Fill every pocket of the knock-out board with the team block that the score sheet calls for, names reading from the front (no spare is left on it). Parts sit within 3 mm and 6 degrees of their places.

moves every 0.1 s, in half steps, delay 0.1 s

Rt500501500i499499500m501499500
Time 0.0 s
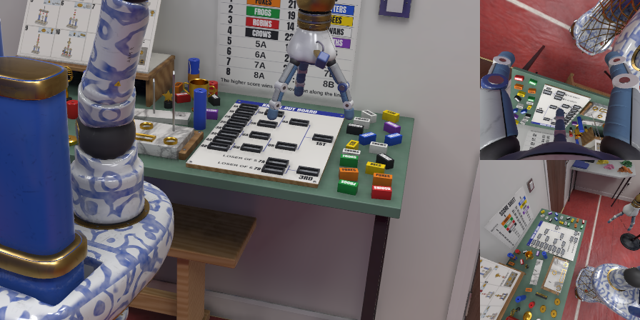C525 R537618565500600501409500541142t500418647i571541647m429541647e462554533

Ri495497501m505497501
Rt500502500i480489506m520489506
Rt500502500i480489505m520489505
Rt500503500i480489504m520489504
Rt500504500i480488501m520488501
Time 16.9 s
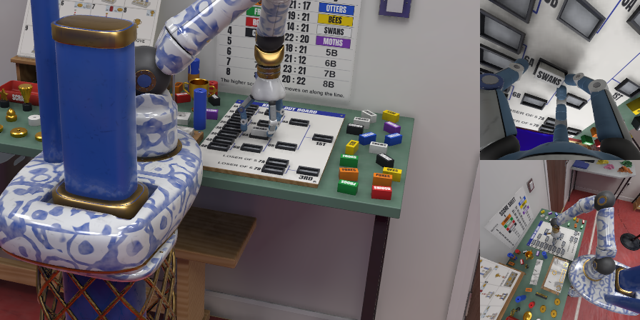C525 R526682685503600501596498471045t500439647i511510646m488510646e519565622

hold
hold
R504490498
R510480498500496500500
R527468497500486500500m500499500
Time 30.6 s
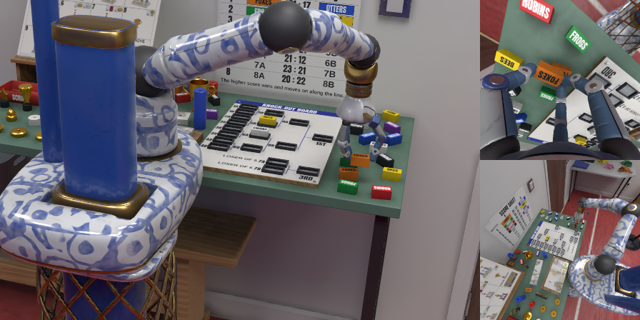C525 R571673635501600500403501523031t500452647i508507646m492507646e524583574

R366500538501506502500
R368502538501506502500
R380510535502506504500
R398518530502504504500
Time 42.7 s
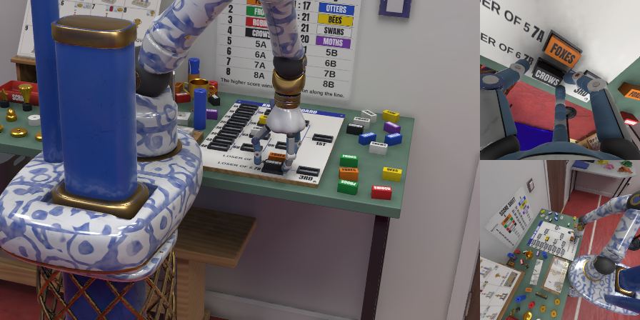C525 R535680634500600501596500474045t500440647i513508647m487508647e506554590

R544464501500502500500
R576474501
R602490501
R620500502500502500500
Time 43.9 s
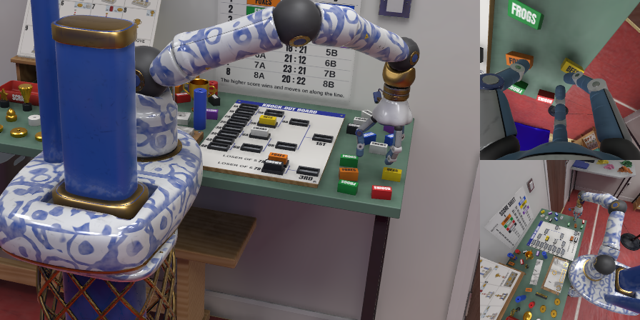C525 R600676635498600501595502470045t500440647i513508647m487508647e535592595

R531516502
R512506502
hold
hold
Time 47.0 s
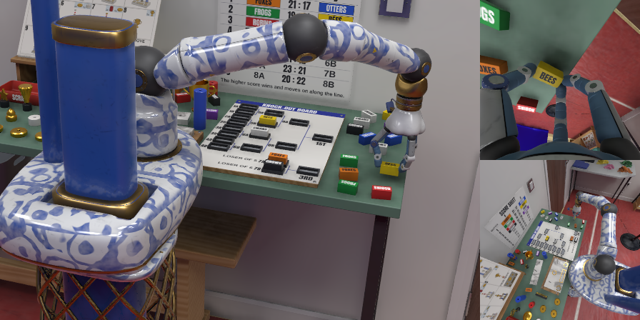C525 R601679639501600501595500470031t500451647i508507646m492507646e535590597

R405472572
R400486577
R398494577501498502500
R398498577
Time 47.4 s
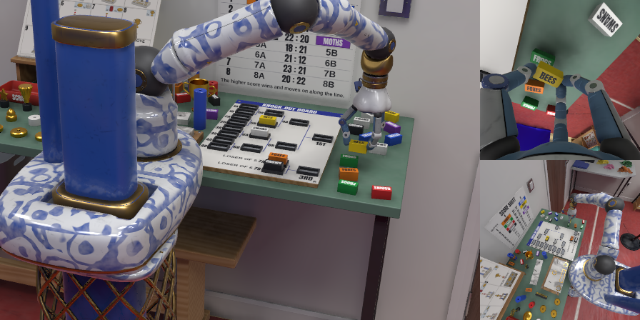C525 R581674655501600501595499470031t500451647i508507646m492507646e529577600

R398500577
R399500579
R398500577e481470549
R398500577501498502500e480474552
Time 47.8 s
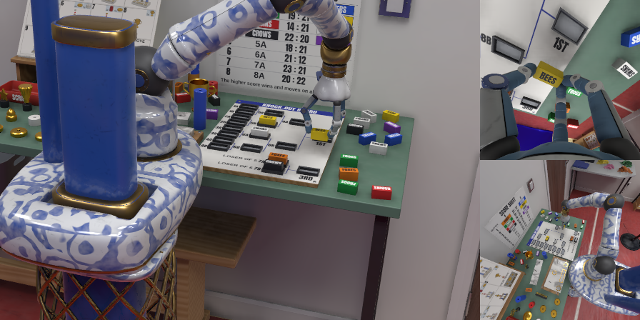C525 R562674669501600501596499471031t500451647i508507646m492507646e526572606

R398498577e481480553
R400498577e482486555
R400500577e482490560
R400500577503498501500e481492562
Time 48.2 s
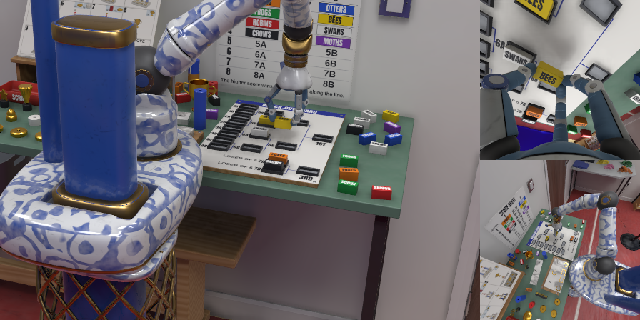C525 R536674688500600500596500471031t500451647i508507646m492507646e520567622

R401502574
R414512564
R429520553
R454518536
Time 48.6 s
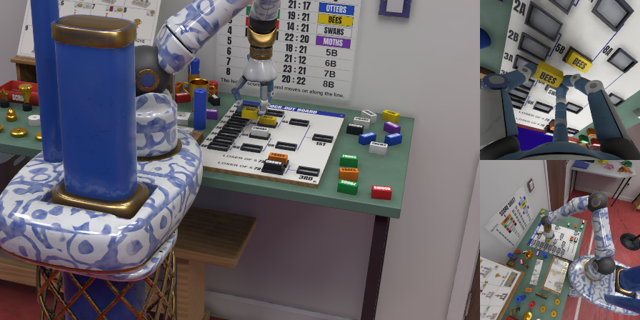C525 R518675701500600501596500472031t500451647i508507646m492507646e517566632

R477512518
R492506506
R498502501
hold
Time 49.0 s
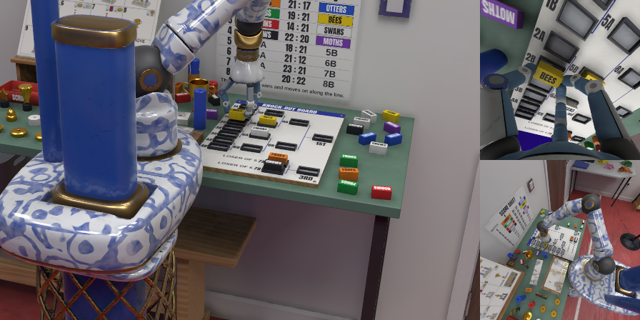C525 R511678706500600501596501472031t500451647i508507646m492507646e516568638

hold
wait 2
R500502500
R500504500
R500506500
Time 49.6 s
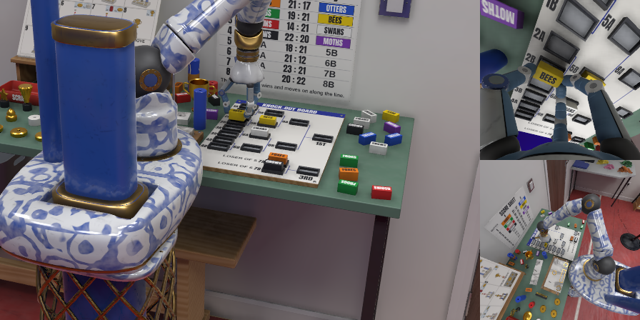C525 R512678706500600501596501472031t500451647i508507646m492507646e516569638

R500508500
R500510500
R500510500
R500510500
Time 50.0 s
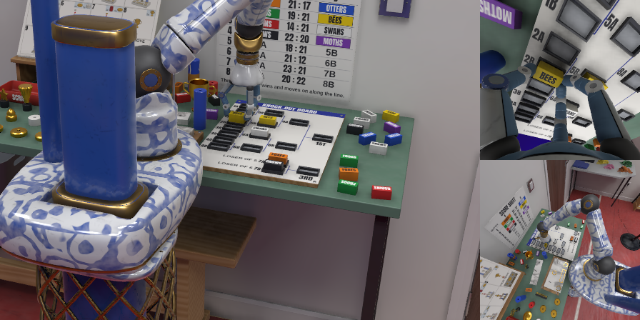C525 R512680706500600501596501472031t500451647i508507646m492507646e517569639

R500512500
hold
R500502500
hold
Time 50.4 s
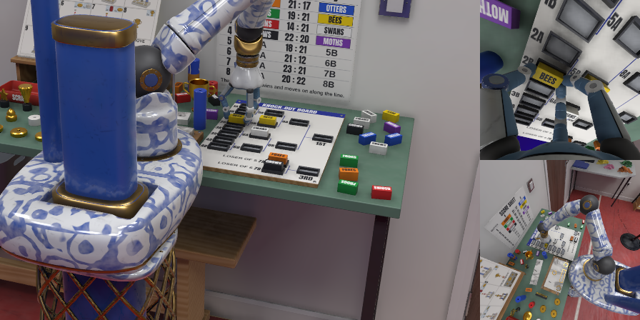C525 R512682706500600501596501472031t500451647i508507646m492507646e517570639

hold
Rt500490500i503502500m497502500
hold
Rt500490500
R500500500t500491500i503502500m497502500
Rt500497499i503501500m497501500
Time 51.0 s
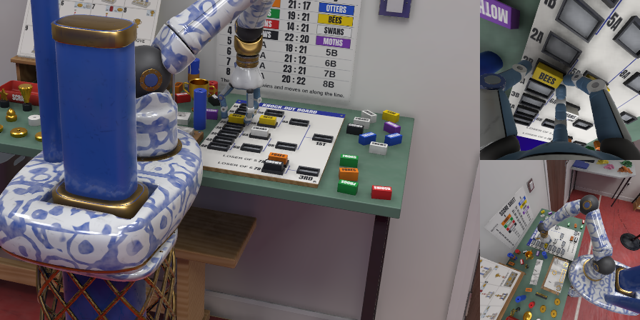C525 R512682706500600501596501472041t500442647i510508646m489508646e517570639

Rt500500499i502500501m498500501
Rt500502500i501499501m499499501
hold
Ri500499500m500499500
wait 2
R502488499
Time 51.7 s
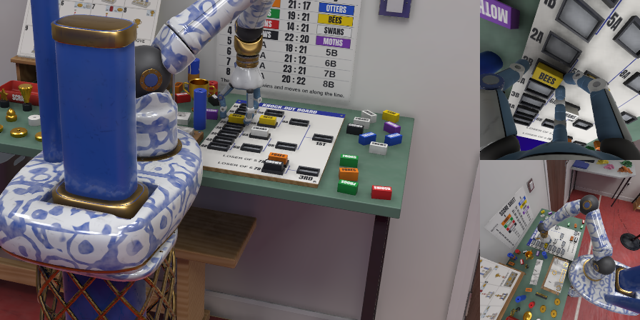C525 R512682706500600501596501472045t500440647i513508647m487508647e517570639

R504474500500498500500
R499454513501494502500
R490436532501488502500
R479428563502476504500
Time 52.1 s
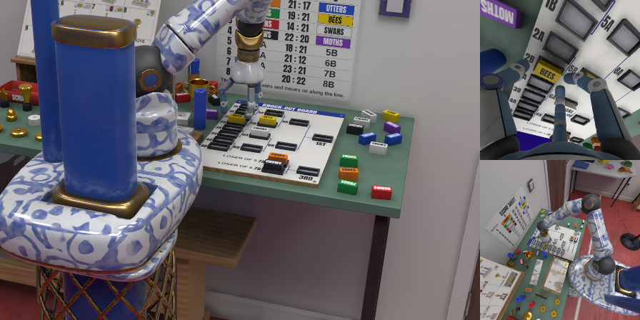C525 R512676707499600502597501474045t500440647i513508647m487508647e517568638

R469428591502464504500
R462438611502456506500
R455452621502452506500
R453474621503452507500
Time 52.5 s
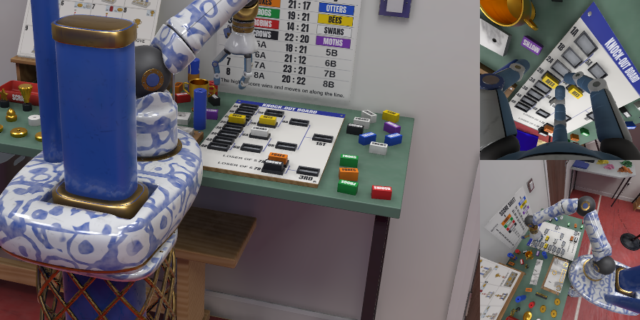C525 R505660728495600503600505503045t500440647i513508647m487508647e513575651

R454494619503454507500
R462510600504462505500
R469524576503470501500
R480542545503482501500
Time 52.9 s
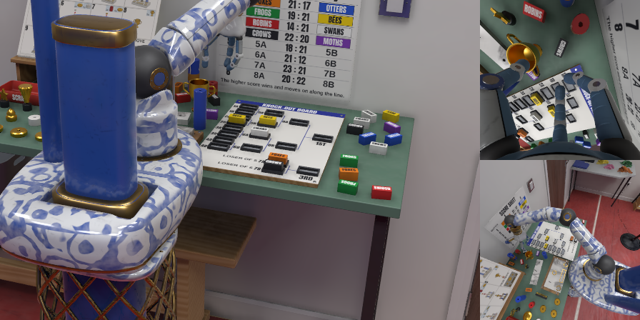C525 R496659749490599502595509531045t500440647i513508647m487508647e507586667

R490562522502492499500
R497568508
R497564503
R498548501
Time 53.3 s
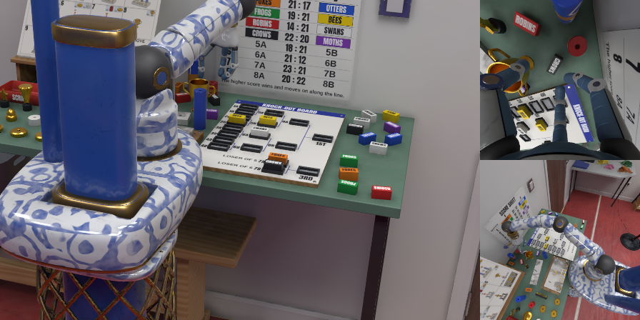C525 R493670755489599501592510539045t500440647i513508647m487508647e503596674

R498528501
hold
hold
R500500500
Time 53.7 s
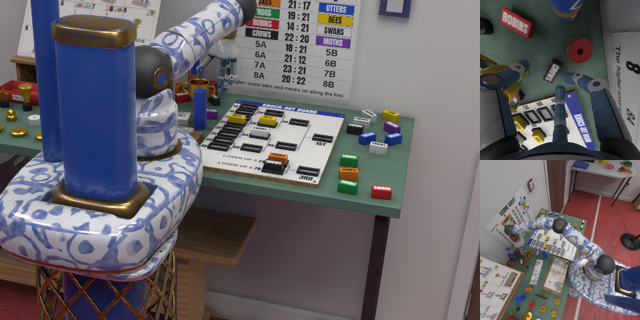C525 R493677755490599501592509539045t500440647i513508647m487508647e504599674

hold
Rt500512500i497498500m503498500
hold
Rt500512500i497498500m503498500
Rt500510500i497498500m503498500
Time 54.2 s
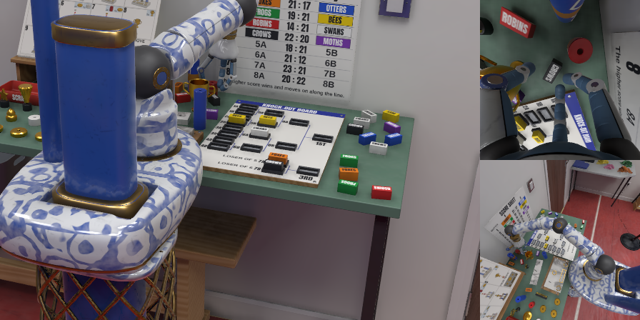C525 R493677755490599502592509539033t500451647i511507647m489506647e504599674

Rt500509500
hold
hold
hold
hold
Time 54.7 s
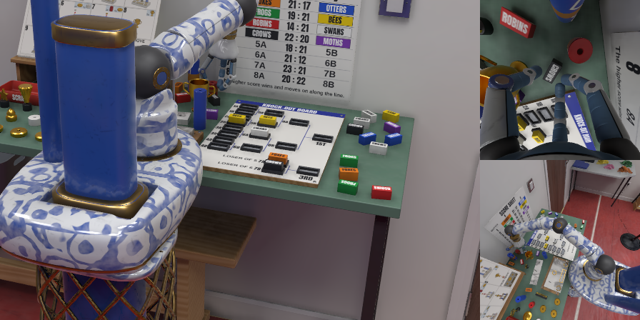C525 R493677755490599502592509539024t500460647i509505647m491505647e504599674

hold
R499512498
R499526498501498502500
R500532500
R500530500500500500500
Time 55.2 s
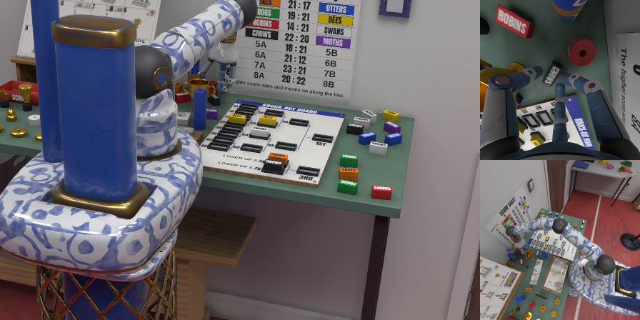C525 R493682755489599502591510539024t500460647i509505647m491505647e505601674

R500524500
R500514500
R500506500
hold
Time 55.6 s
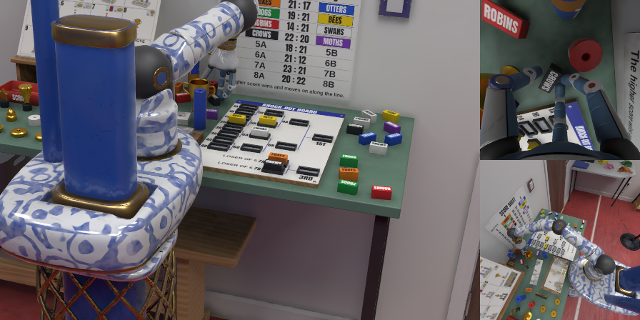C525 R493685755489599502592509539024t500460647i509505647m491505647e505603675

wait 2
Rt500503502
hold
Rt500503502
Rt500504502
